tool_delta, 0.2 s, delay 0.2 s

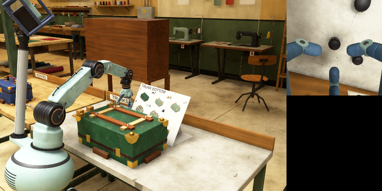R -125 711 1914, 0 100 -1, -63 0 77, 44, tips 0 -30 133, 26 15 132, -26 15 133. Base. Camera 774, 0 31 95, 100 1 0

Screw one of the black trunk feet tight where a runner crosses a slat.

R494502545500500500501t500500500i500500500m500500500 B500500500
